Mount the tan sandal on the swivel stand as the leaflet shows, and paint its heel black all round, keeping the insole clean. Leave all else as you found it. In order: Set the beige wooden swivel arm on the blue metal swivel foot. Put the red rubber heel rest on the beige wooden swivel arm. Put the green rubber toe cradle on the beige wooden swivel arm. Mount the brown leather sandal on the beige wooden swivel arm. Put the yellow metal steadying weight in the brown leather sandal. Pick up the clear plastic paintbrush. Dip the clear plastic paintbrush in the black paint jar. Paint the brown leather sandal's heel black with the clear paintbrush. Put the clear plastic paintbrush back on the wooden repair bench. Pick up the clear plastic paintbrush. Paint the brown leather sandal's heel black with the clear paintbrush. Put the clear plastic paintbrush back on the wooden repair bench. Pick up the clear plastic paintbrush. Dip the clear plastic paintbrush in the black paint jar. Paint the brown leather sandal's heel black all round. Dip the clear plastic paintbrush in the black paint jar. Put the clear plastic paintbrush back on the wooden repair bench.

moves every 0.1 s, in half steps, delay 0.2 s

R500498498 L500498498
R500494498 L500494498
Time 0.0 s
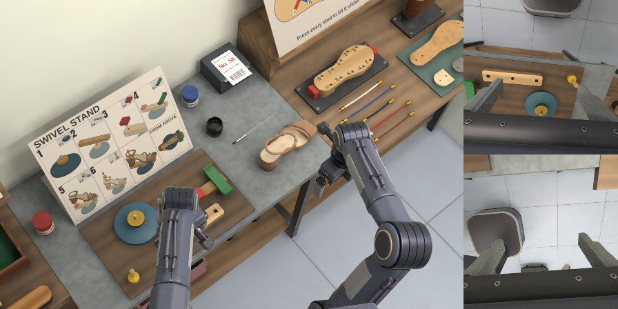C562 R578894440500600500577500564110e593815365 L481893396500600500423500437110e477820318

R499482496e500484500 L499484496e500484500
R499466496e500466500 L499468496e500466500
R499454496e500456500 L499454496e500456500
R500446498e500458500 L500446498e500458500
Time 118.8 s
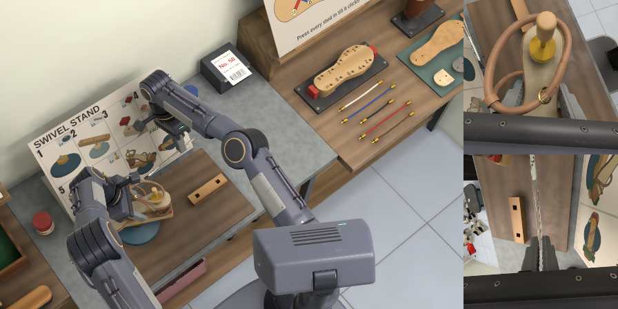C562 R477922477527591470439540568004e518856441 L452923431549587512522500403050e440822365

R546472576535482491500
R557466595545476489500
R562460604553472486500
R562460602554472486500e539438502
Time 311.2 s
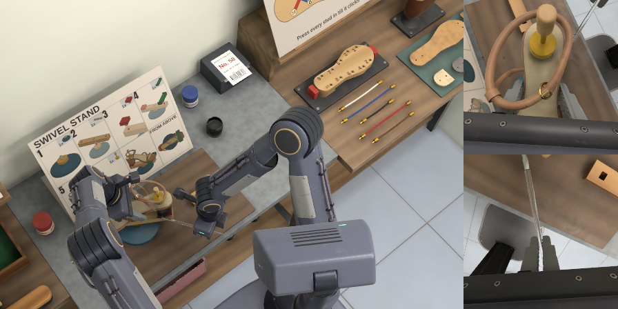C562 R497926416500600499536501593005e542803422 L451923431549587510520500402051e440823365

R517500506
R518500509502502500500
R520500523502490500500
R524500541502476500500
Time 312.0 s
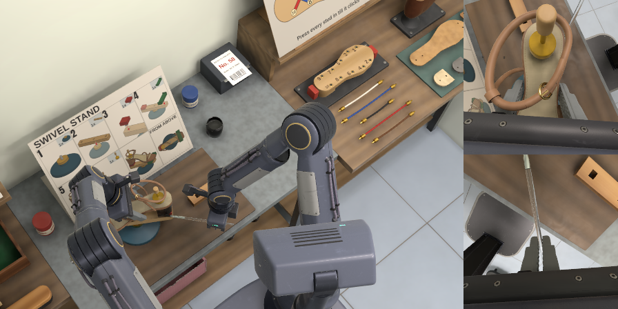C562 R505927424500600500517500599005e550804426 L451923431549587511521500402051e440823365

R506490445502518500500
R485484444500520500500
R467478442500526500500
R464478449500526500500
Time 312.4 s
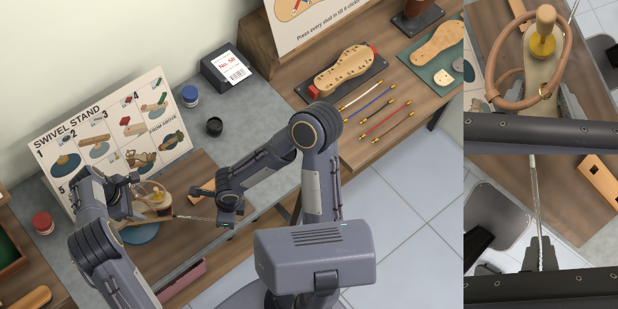C562 R508926422500600501513499599004e551802424 L451923431549587510520500402051e440823366

R477486467498516500500
Re501504504
R502498498
hold
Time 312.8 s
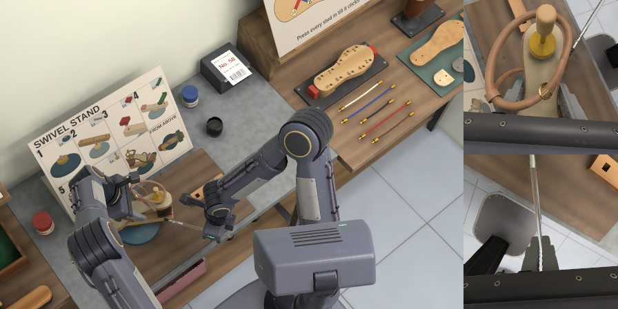C562 R502923413501600500529499596004e546800419 L451923431549587510520500402051e440823366

R497496494502502500500
R483490484502512500500
R473484480500518500500
R466488489
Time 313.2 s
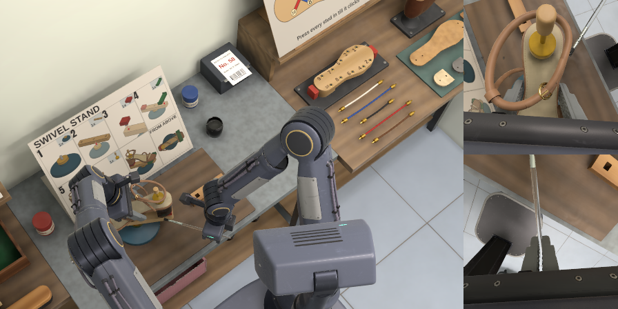C562 R502922412500600500530500595004e547800419 L451923431549587510520500402051e440823365

R471496506500504500500
R490498528
R512498539
R518500528
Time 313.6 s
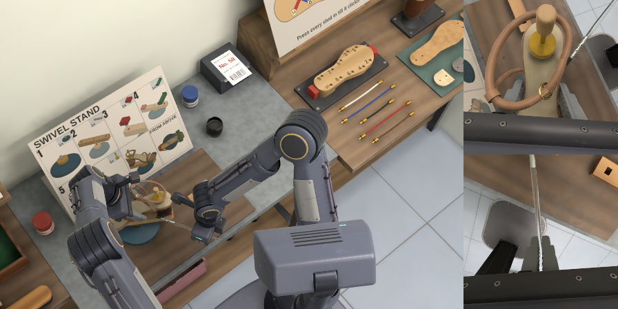C562 R496920411501600500538500593004e543800418 L451923431549587510519500402051e440823365

R516500512
R517500504
R519500503
R517500504
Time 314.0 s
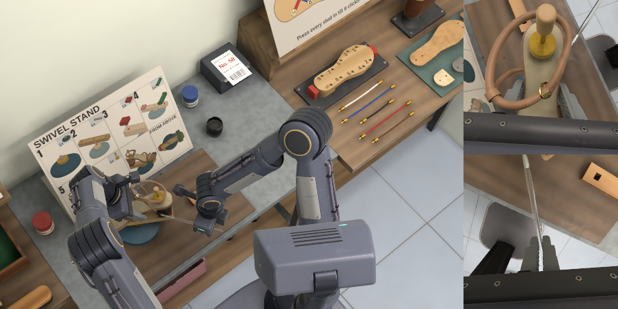C562 R497920416500600500536500593005e546800420 L452923431549587510520500402051e440823365

R515500506
R517500508500504500500
R520500499
R518500469502510500500
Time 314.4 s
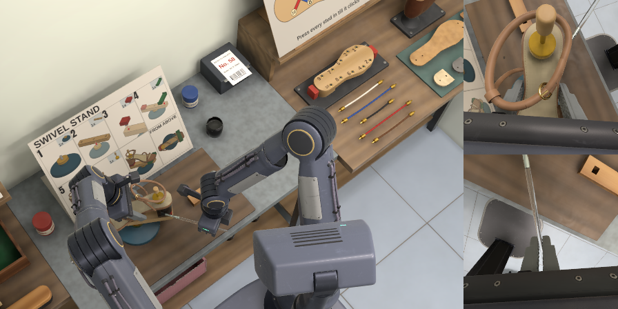C562 R500921416500600500536500593005e548800420 L451923431549587510520500402051e440823365

R518500457
R527500488502496500500
R535498531500478500500
R538498563498466500500
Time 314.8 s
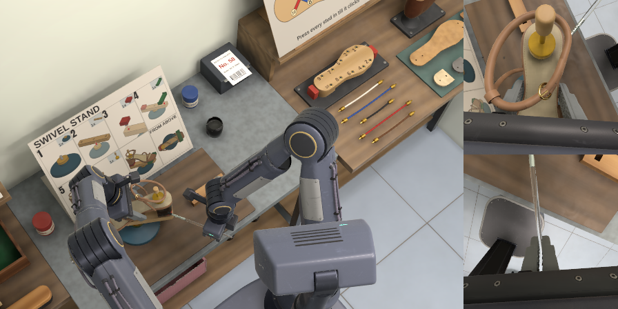C562 R504921412501600500539500592004e548798418 L451923431549587510520500402051e440823365

R534498576500462500500
R524500577502466500500
R511498575502466500500
R501498575500466500500
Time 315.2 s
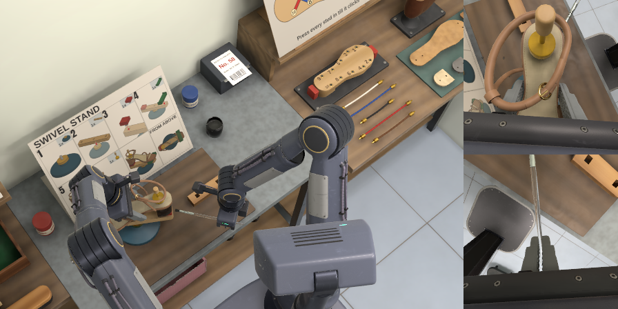C562 R511921423501600500519500598004e558799421 L451923431549587510519500402051e440823365

R493498576500468500500e518528536
R483498575500466500500
R473498573502466500500
R463498566502466500500
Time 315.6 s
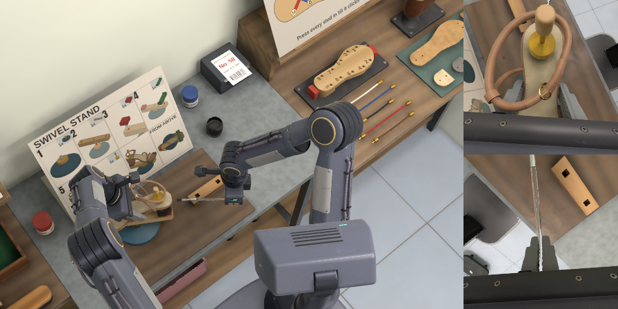C562 R512921440501600500495500600004e563804427 L451923431549587510519500402051e440823365

R457498561502466502500
R451498554500466502500
R445498553500464500500
R440498556502462500500
